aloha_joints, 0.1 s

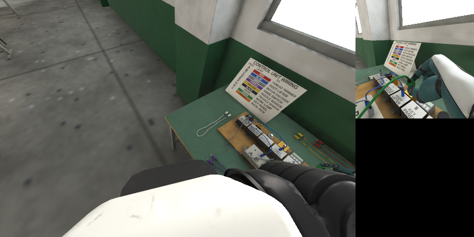R joints -66 53 48 47 81 73, 11 -677 207, 74 30 -61, 64 -59 49, 3, tips 15 34 124, 17 59 126, 7 45 63, -10 43 56, -22 42 51. Torso joints 452. Base. Head -12 57. Camera 55 -22 781, 53 -11 -84, -21 -98 0
[-1.155, 0.929, 0.834, 0.824, 1.412, 1.267, 0.03, 0.015, 0.034, 0.124, 0.017, 0.059, 0.126, 0.007, 0.045, 0.063, -0.010, 0.043, 0.056, -0.022, 0.042, 0.051, 0.452, 0.000, 0.000, 0.000, -0.215, 1.002]

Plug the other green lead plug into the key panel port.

[-1.171, 1.004, 0.911, 0.949, 1.258, 1.375, 0.00, 0.019, 0.054, 0.116, 0.020, 0.039, 0.117, 0.007, 0.045, 0.063, -0.010, 0.042, 0.056, -0.021, 0.041, 0.051, 0.452, 0.000, 0.000, 0.000, -0.215, 1.002]
